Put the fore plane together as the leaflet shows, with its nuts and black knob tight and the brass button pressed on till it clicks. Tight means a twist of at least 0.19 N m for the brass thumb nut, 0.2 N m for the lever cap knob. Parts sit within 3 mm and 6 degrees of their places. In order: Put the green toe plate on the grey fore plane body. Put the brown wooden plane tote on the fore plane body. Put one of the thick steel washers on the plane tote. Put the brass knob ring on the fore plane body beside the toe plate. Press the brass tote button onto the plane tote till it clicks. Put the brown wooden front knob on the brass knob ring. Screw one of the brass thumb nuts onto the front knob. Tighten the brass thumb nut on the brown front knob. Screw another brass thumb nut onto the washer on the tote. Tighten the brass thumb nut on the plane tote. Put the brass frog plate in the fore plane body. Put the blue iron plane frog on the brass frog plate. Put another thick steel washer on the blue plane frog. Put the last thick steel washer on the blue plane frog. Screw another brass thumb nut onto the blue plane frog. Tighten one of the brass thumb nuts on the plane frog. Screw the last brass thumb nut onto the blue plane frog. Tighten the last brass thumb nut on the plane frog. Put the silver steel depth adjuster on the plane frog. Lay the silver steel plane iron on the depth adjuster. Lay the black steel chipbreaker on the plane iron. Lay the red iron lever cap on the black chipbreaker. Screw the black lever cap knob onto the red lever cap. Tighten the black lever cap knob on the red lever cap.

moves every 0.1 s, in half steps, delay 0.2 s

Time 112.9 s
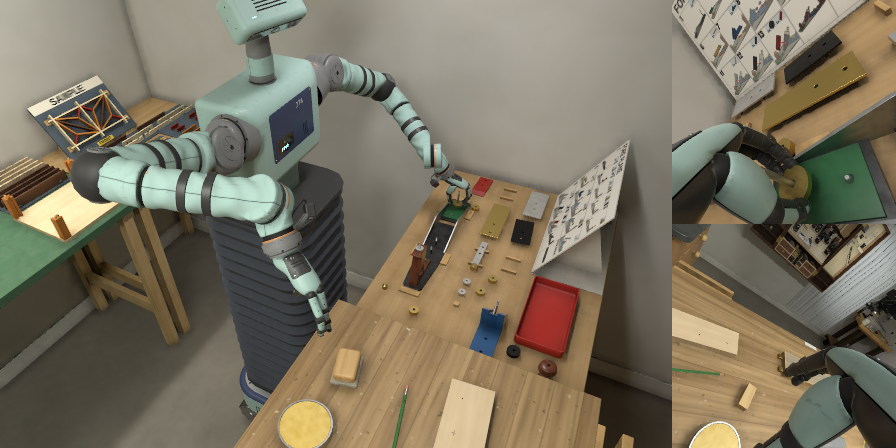C539 R483664395500600500551500414081t513490603i518589604m503590605e397612428 L593761592499600500400499501025t512480604i521441605m506442605e532677644

L498502499t501497500i500502500m500502500e499504498
Lt500501500i500499500m500499500e500502500
Lt500501500i500499500m501498500
Lt500502500i500498500m500498500
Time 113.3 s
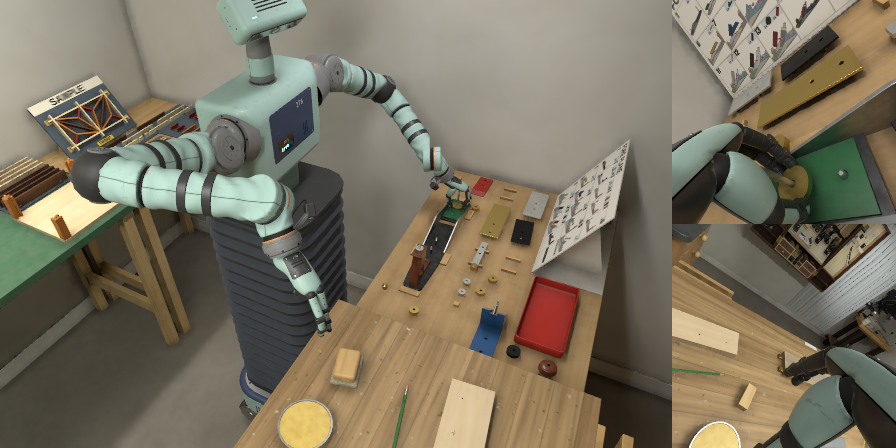C539 R483664395500600500551500414081t513490603i518589604m503590605e397612428 L593762592499600500400499501028t512481604i522440606m505441606e532678643

Lt500502500i500498500m500497500
Lt500506500i500494500m500494500
Li499494500m500494500
Li499496500
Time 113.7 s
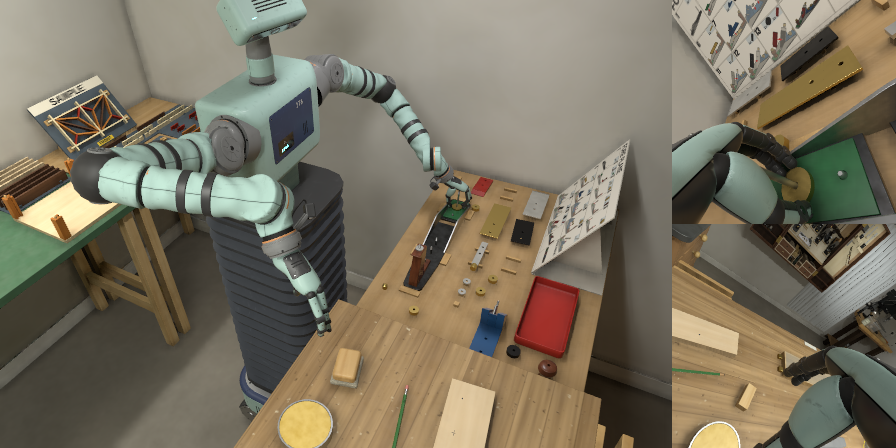C539 R483663395500600500551500414081t513490603i518589604m503590605e397612428 L593762592499600500400499501033t512483604i522438606m506437605e532678643

hold
hold
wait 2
L499482502
L499464502
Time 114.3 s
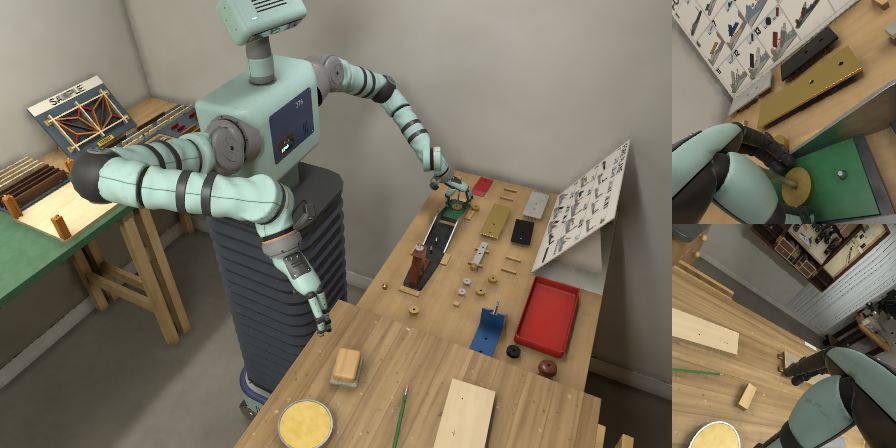C539 R483664395500600500551500414081t513490603i518589604m503590605e397612428 L593762592499600500400499501041t512487604i521434606m506433606e532678643

L498448501
L498436501
L498432501498500499500
L496430499498502499500t501497501i499503500m500503500
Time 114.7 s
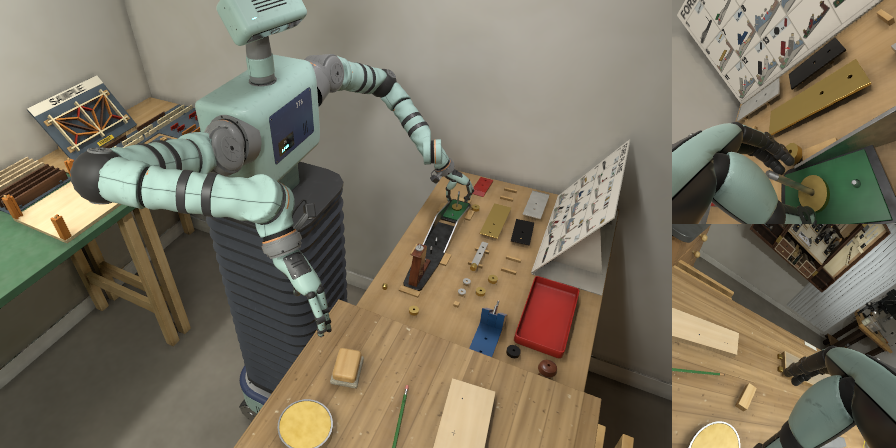C539 R483663395500600500551500414081t513490603i518589604m503590605e397613428 L593750592500600500400500501041t512487604i521434606m506433606e533672647

L491424493500508500500t501495501i499505500m500505500
L483424481500516500500t500495500i500506500m500505500e509442513
L456446448500524500500t500495500i500505500m500506500e510470501
L432472416500528500500t500496499m500502499e510510486
